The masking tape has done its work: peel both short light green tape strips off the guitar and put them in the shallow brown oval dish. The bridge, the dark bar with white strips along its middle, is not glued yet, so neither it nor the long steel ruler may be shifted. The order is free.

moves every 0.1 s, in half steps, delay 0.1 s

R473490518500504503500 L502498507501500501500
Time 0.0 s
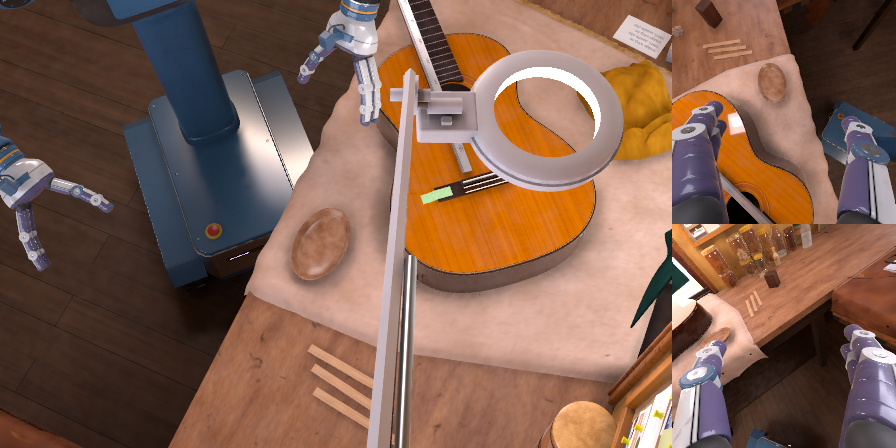C565 R364819398562547437422527443126t500425646i512574647m488574647e263760480 L478800449470582451425511565126t500575645i512426647m488426647e480719555

R471488517
R474490517
hold
hold
hold
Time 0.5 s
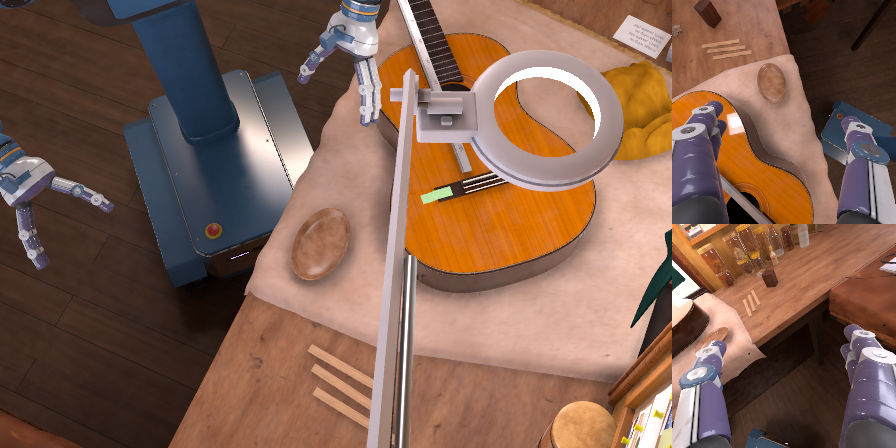C565 R364818398560548436421526445126t500425646i512574647m488574647e264757479 L478800449470582452425510565126t500575645i512426647m488426647e480719555

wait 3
Lt500499500i500502500m500502500
Lt500503498i500504500m500504500
Lt500489504i500518505m500518505
Lt500477507i500518505m500518505
Li500518504m500518504
Lt500477505i500512501m500512501
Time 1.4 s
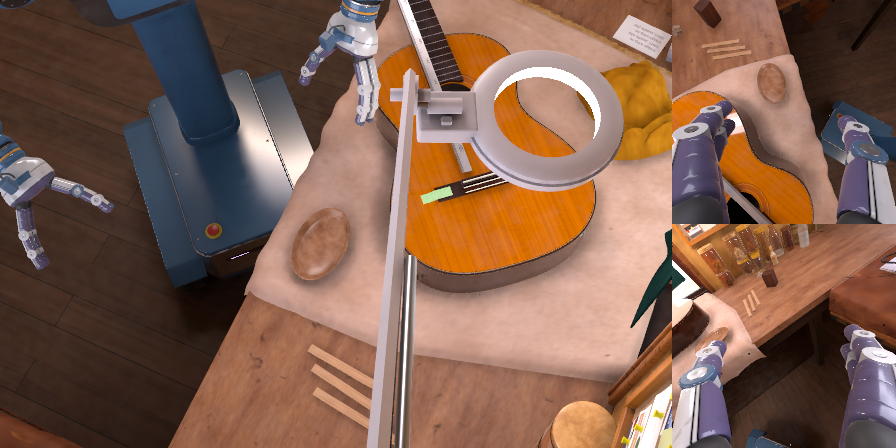C565 R364819398560548436421526445126t500425646i512574647m488574647e264757479 L478800449470582452425510565111t500567648i512439650m488439650e480719555

Lt500476503i500508500m500508500
Lt500476501i500507499m500507499
Lt500476499i500507499m500507499
Lt500479497i500507499m500507499
Lt500482496i500506499m500506499
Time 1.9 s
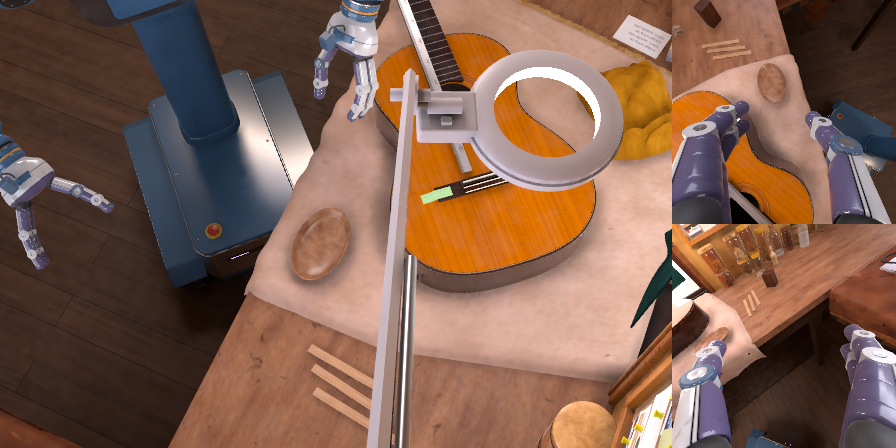C565 R364819398560548436421526445126t500425646i512574647m488574647e264757479 L478800449470582452425510565059t500530654i512454651m488454651e480719555

Lt500485495i500506499m500506499
Lt500488494i500506498m500506498
Lt500490494i500505498m500505498
Lt500492494i500505498m500505498
L502498510i500504498m500504498
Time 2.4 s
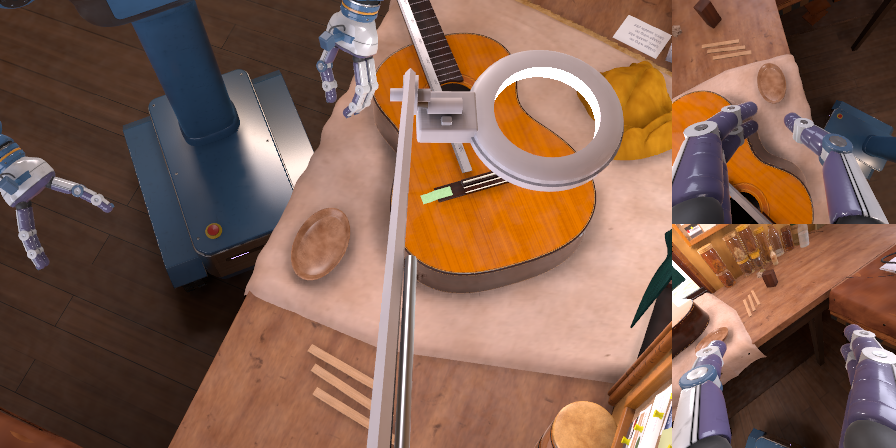C565 R364819398560548436421526445126t500425646i512574647m488574647e264757479 L478800449470582452425510565027t500507646i512463648m488463648e480719555

L502498513
hold
L502498510503500500500
hold
L502498507500500500500
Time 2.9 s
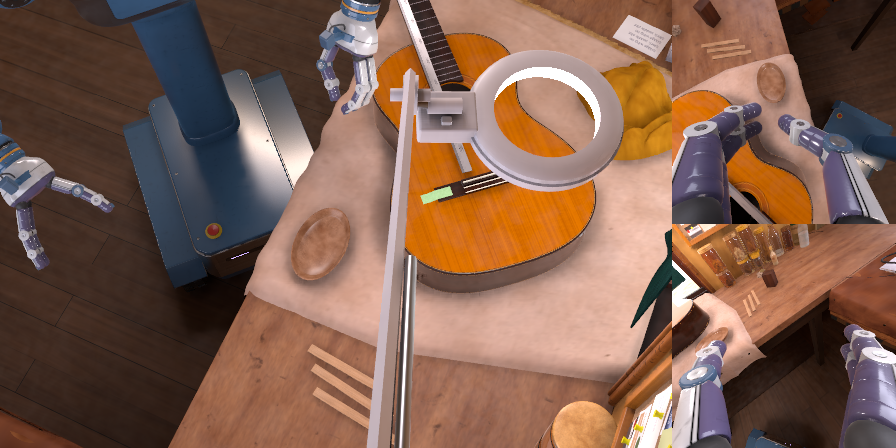C565 R364818398560548436421526445126t500425646i512574647m488574647e264757479 L478800449469583453425510565018t500502642i512468646m488468646e480719555

L507500507499500499500
L521506500497500494500
L540516488498502490500
L558528472499506486500
L569536463501508484500
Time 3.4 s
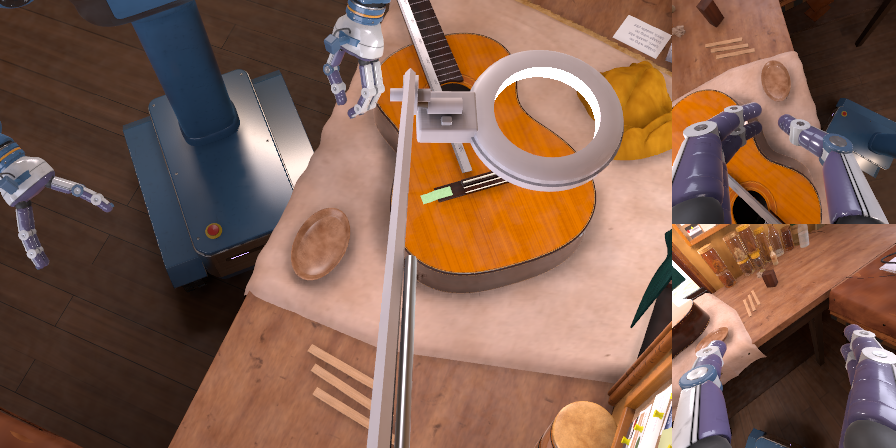C565 R364818398560548436421526445126t500425646i512574647m488574647e264757479 L483802447472583452426513566018t500502642i512468646m488468646e481720552

L570538461499510483500
L570538461499510480500
L572538462499510477500
L569538465499510477500
L568540464499512475500
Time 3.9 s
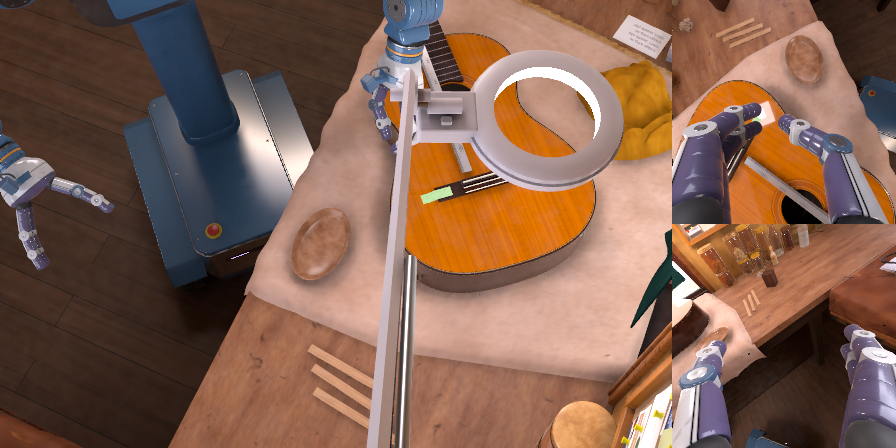C565 R364819398560548436421526445126t500425646i512574647m488574647e264757479 L501813435481587454436524573018t500502642i512468646m488467646e484725535

L566544463497512473500
L561544466499512472500
L555544472500514470500
L547540478498516469500
L536536484497514470500
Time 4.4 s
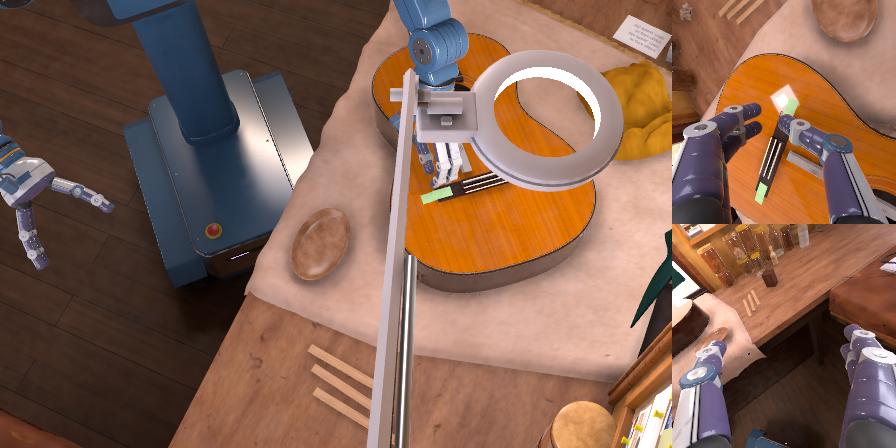C565 R364819398560548436421526445126t500425646i512574647m488574647e264757479 L518825424496589455453538580018t500502642i512468646m488467646e485735519

L525532490499514472500
L515528498499512475500
L506518503498510479500
L503510506499506486500
L502504507500502492500
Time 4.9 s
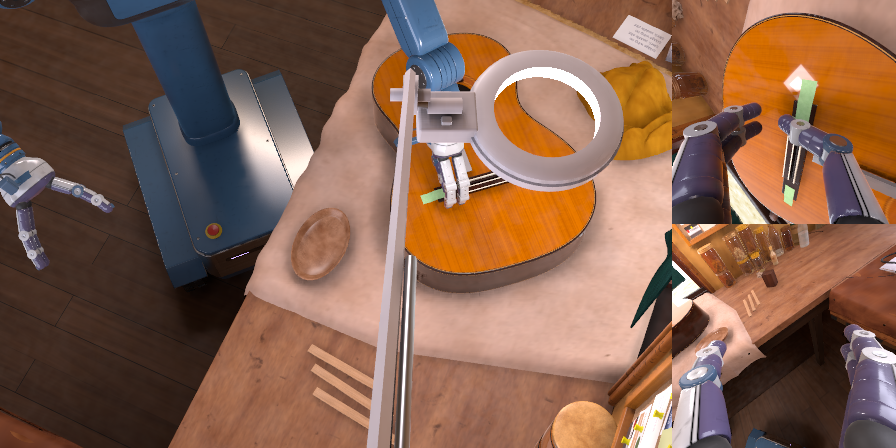C565 R364819398560548436421526445126t500425646i512574647m488574647e264757479 L525834420510588453474548584018t500502642i512468646m488467646e485739514

hold
hold
hold
L503500511
L506506514
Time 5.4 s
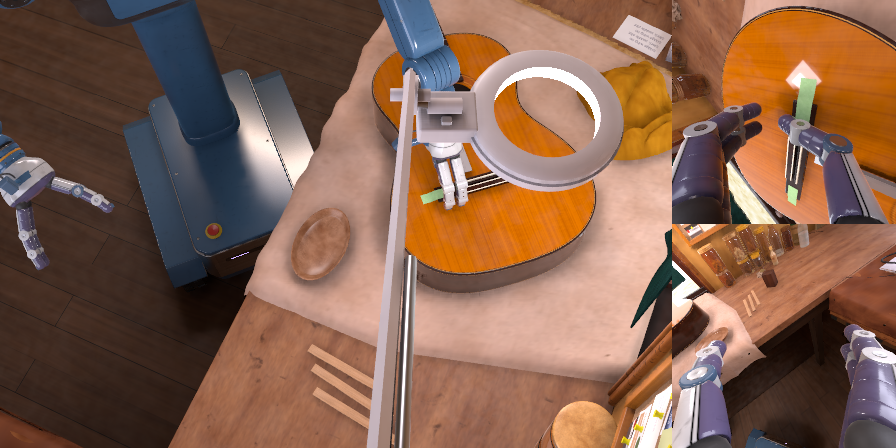C565 R364819398560548436421526445126t500425646i512574647m488574647e264757479 L525835419512587453477549584018t500502642i512467646m488467646e485739513

L508510515
L506508514
hold
L502500510
L500498508
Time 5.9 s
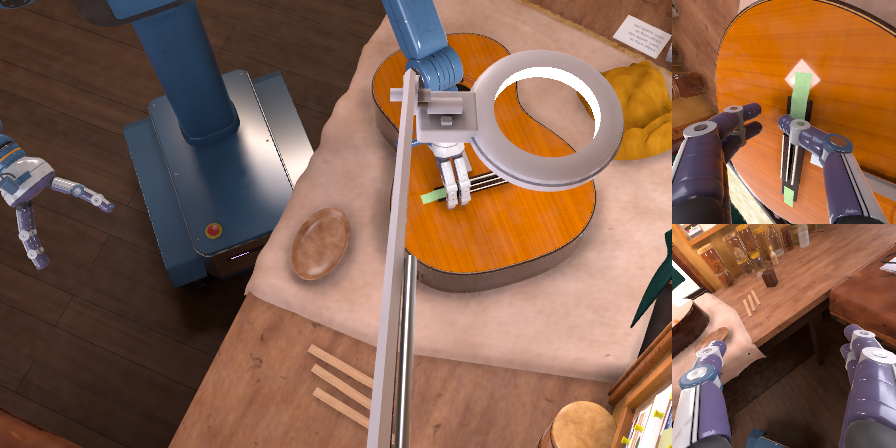C565 R364819398560548436421526445126t500425646i512574647m488574647e264757479 L526837421512587453477549584018t500502642i512467646m488467646e486740514

hold
hold
hold
L502498507
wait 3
L500500508
L500504508
L502510507
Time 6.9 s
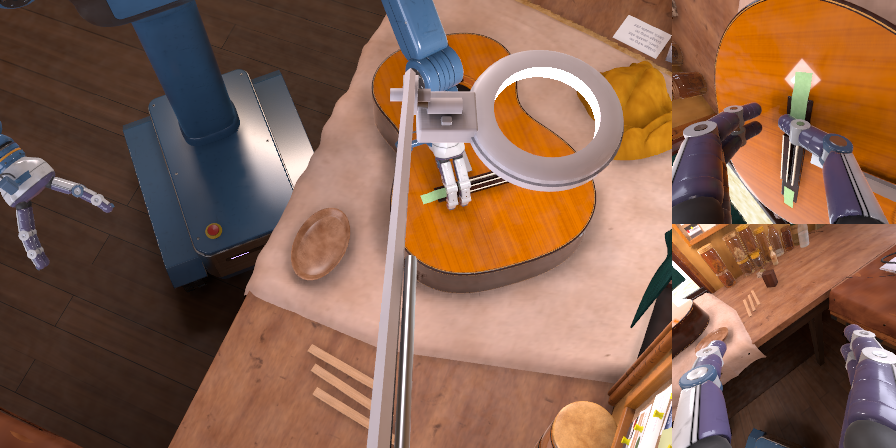C565 R364819398560548436421526445126t500425646i512574647m488574647e264757479 L526837421512587453477549584018t500502642i512468646m488467646e486740513

L502512507
L499512507
L499512507t500503501
R474492514 Lt500506503
L502510507t500511506
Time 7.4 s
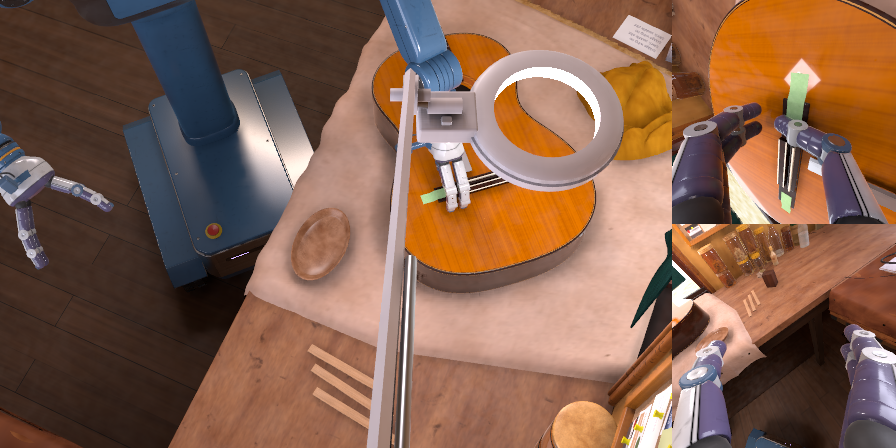C565 R364818399560548436421526445126t500425646i512574647m488574647e264757479 L526840421513587453477549584013t500498639i512467646m488467646e486742512

L502510507t500513506
L502512507t500515507
L499514507t500517507
L496516507t500518507
L493516507t500518507
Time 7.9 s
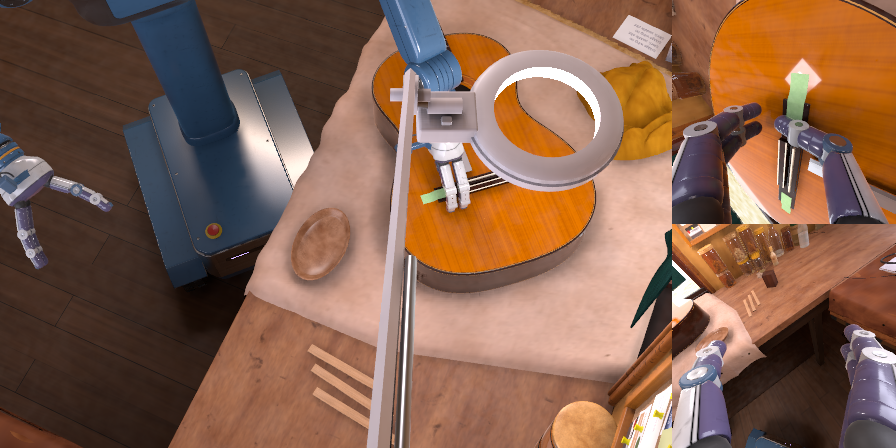C565 R364818399560548436421526445126t500425646i512574647m488574647e264757479 L526840421513587452477550584014t500499639i512467646m488467646e486742512

L489516509
L486514509t500517507
L485516513t500515507
L485516516504500501500t500514507
L488514519t500512507
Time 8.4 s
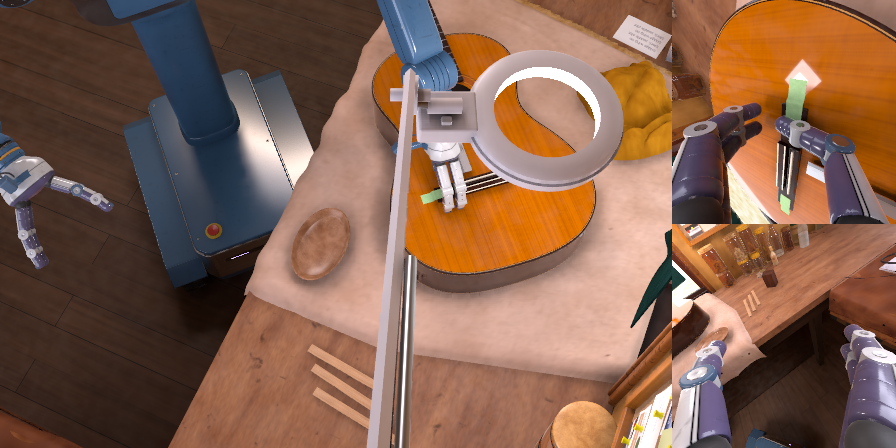C565 R364818398560548436421526445126t500425646i512574647m488574647e264757479 L525840421513587452477550584014t500499637i512468646m488467646e486741512

L490512520t500511507
L491514522t500511507
L491512525
L493512526t500513508
L494512524t500516509
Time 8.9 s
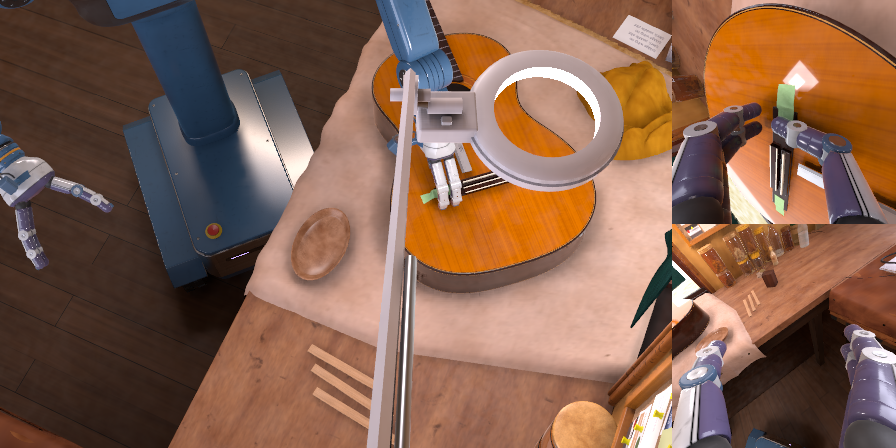C565 R364818398560548436421526445126t500425646i512574647m488574647e264757479 L523841423513587452478549584011t500495636i512468646m488467646e486740514

L496512526t500518510
L497512524t500521510
Lt500523511
Lt500523511
Lt500524511
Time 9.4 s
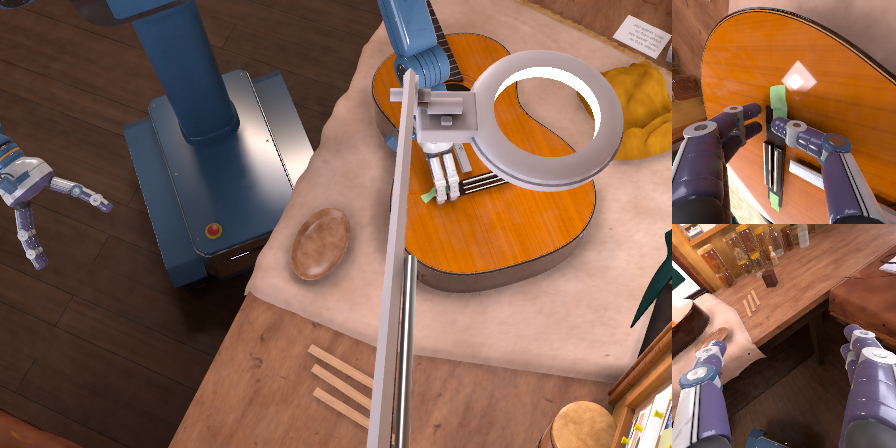C565 R364818398560548436421526445126t500425646i512574647m488574647e264757479 L522841425513587452478550584011t500496636i512468646m488467646e487739516

Lt500524511
L498516514t500525511
Lt500525511
hold
hold
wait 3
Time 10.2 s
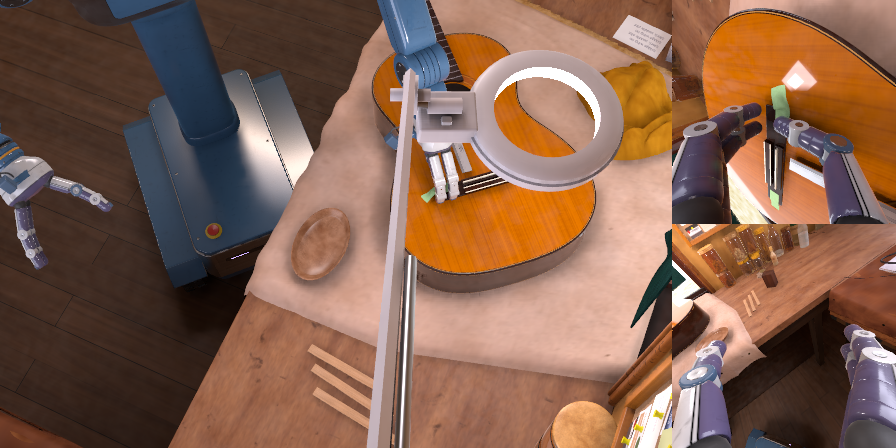C565 R364818399560548436421526445126t500425646i512574647m488574647e264757479 L522840425513587452478550584013t500498638i512468646m488467646e487739516

L501512511
L501504511
L501496511t500524510
L501490511t500522509
L499482513t500518508
L499476513t500512507
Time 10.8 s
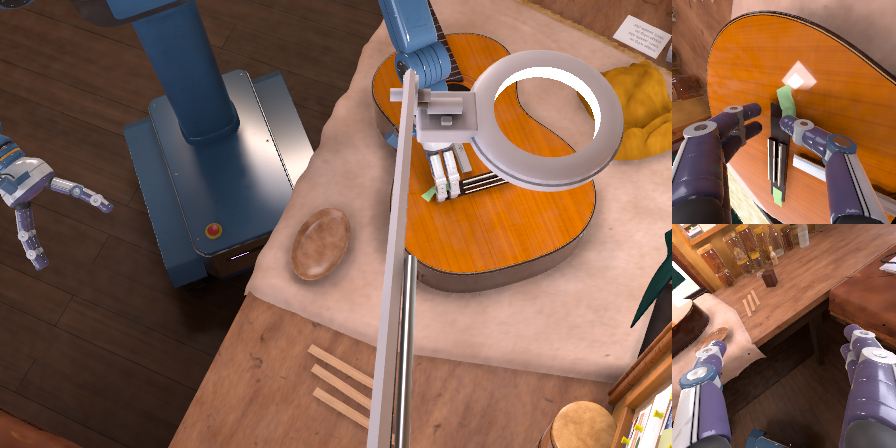C565 R364819398560548436421526445126t500425646i512574647m488574647e264757479 L522838425513587452477549584022t500506642i512468646m488467646e486737517

L499482513t500500503
Lt500489497
Lt500486494
hold
Lt500495496
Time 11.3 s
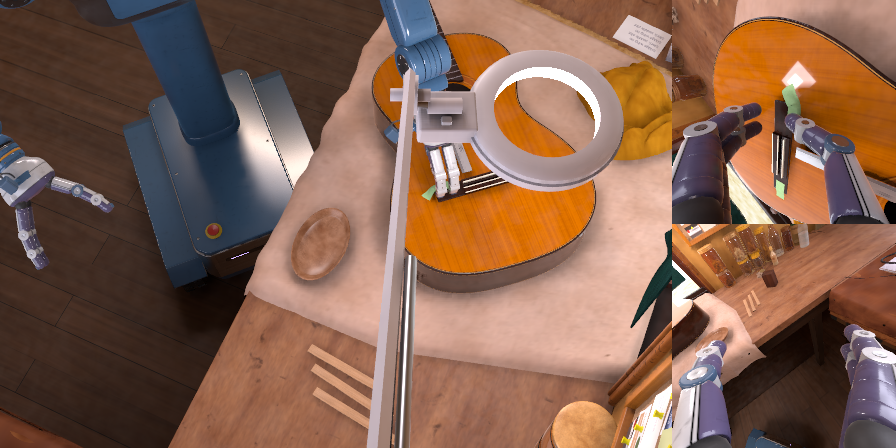C565 R364818398560548436421526445126t500425646i512574647m488574647e264757479 L522835425512587453477548584023t500507645i512467646m488467646e486736518

hold
L500498508
L506498503
L511500497501498499500
L513504495
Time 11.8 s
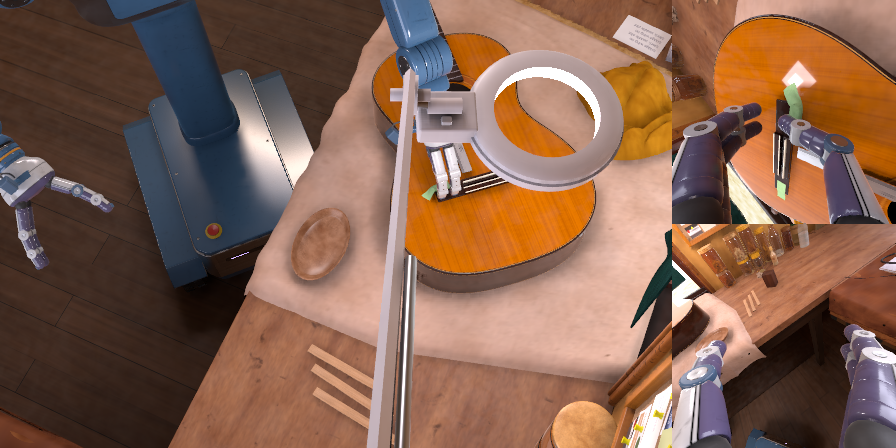C565 R364818398560548436421526445126t500425646i512574647m488574647e264757479 L523835425512588453477548585018t500502642i512467646m488467646e486736518

L511506499
L506510505
L502510510
L499512513
L501514514
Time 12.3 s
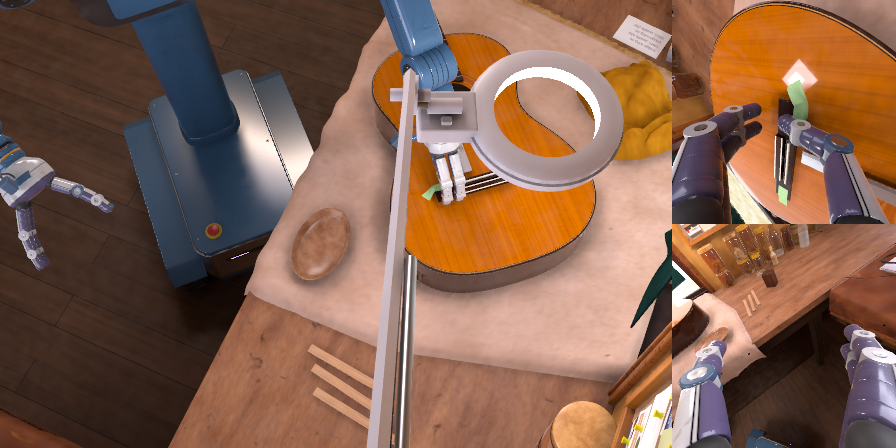C565 R364818398560548436421526445126t500425646i512574647m488574647e264757479 L524838423513588454477548585018t500502642i512467646m488467646e486739515

L501514514
L499514516t500501501
L499512513t500505504
Lt500508505
Lt500511506
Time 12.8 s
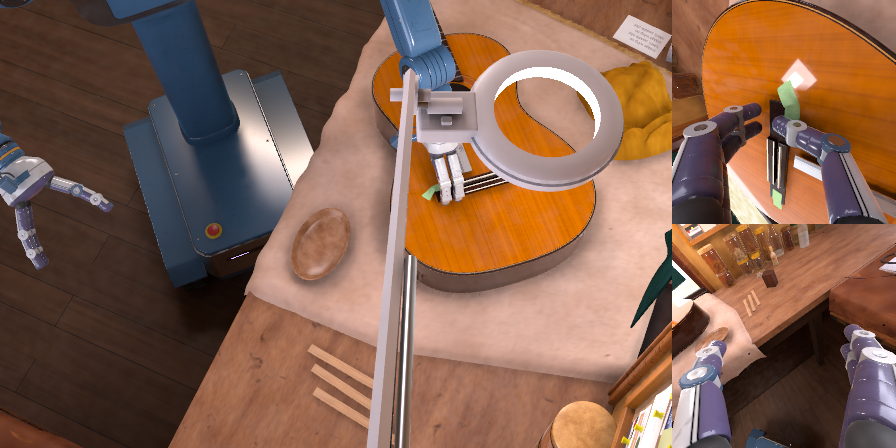C565 R364818398560548436421526445126t500425646i512574647m488574647e264757479 L524840424513587453477549584012t500496638i512467646m488467646e487740515

Lt500515507
Lt500518507
Lt500520508
L501512511t500520507
L499514513
L499516513t500518507
Lt500515507
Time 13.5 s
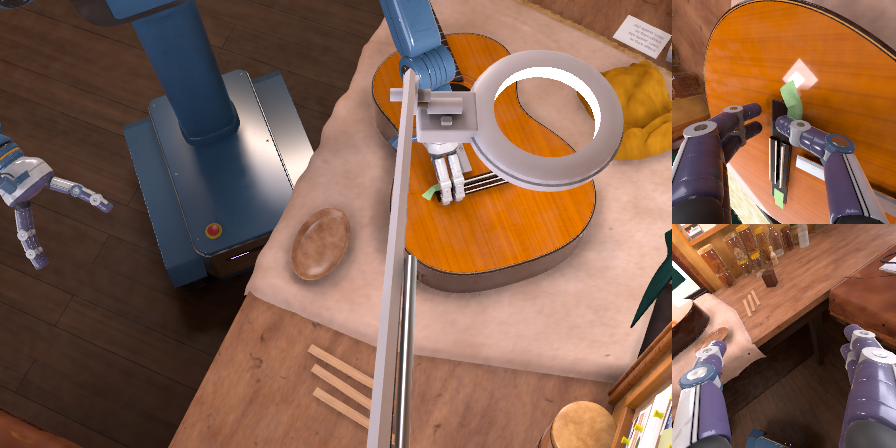C565 R364818398560548436421526445126t500425646i512574647m488574647e264757479 L524840424513587453477549584015t500500638i512467646m488467646e487740515

L498514511t500512506
L493514510t500510506
L491514510t500508506
L489514509t500506506
L488512508t500506506
L486512506t500508506
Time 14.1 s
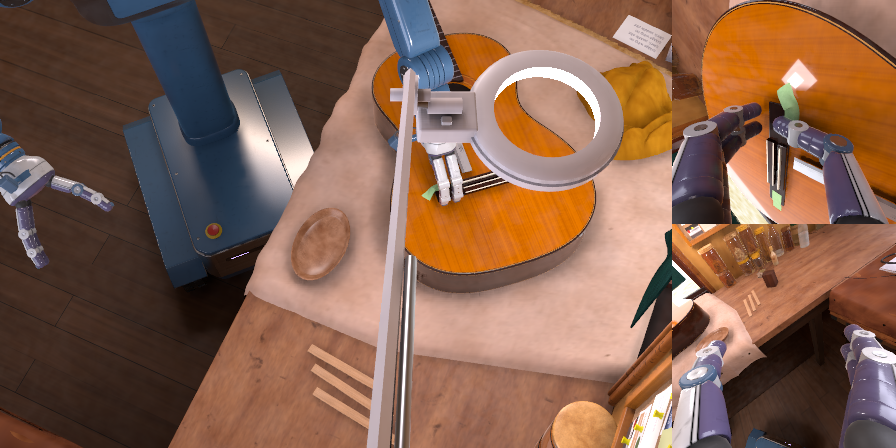C565 R364818399560548436421526445126t500425646i512574647m488574647e264757479 L523840424513587453477549584012t500497637i512467646m488467646e486739515

L489510506t500512507
L490512508t500516508
Lt500520509
L495512509t500521509
Lt500521509
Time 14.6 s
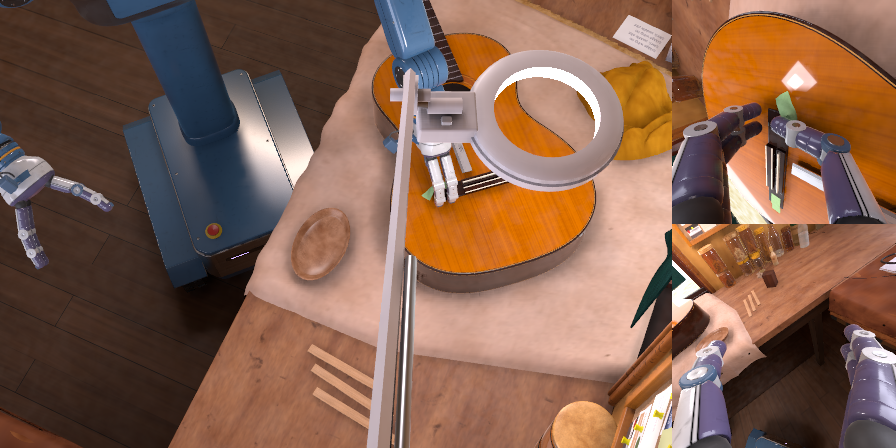C565 R364818399560548436421526445126t500425646i512574647m488574647e264757479 L521840424513587452477549584011t500495637i512467646m488467646e485739514

Lt500522509
hold
L497514516504500501500
L497516519506500503500
L495516520t500519509
L495516520
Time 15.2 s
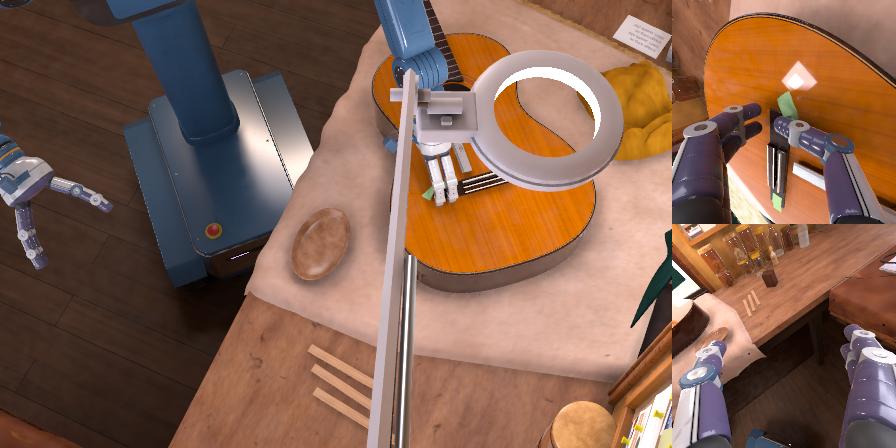C565 R364818398560548436421526445126t500425646i512574647m488574647e264757479 L521840424513587453477549584014t500498637i512467646m488467646e485739515

L494516519t500518509
L491514516
L489514515t500518510
L488516511t500517510
L486514509
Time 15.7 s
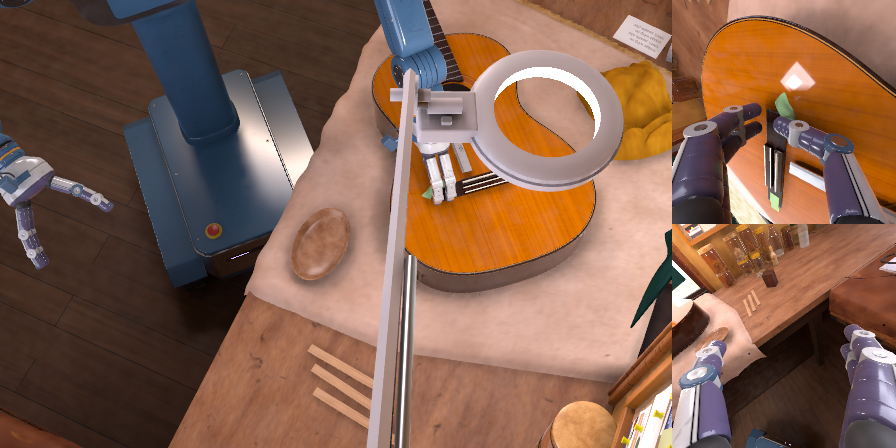C565 R364818398560548436421526445126t500425646i512574647m488574647e264757479 L521840425513587453477549584013t500498637i512467646m488467646e485738515

L486516509t500518510
Lt500519510
L492516509t500521510
Lt500522510
Lt500524510
